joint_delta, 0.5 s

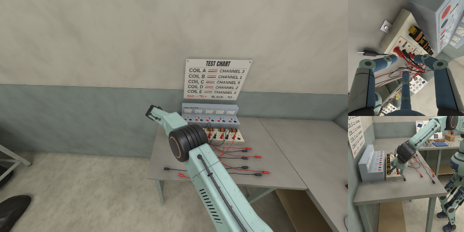R joints -32 62 47 -46 89 123, 593 184 92, 12 -72 -69, 14 -67 73, 43, tips 0 -31 146, 25 14 147, -25 14 147. Torso joints 282. Base. Camera 56 215 691, 75 5 -66, 6 -100 0

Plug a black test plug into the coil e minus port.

R511387553614474466514t500495501i507504500m493504500 B500500500
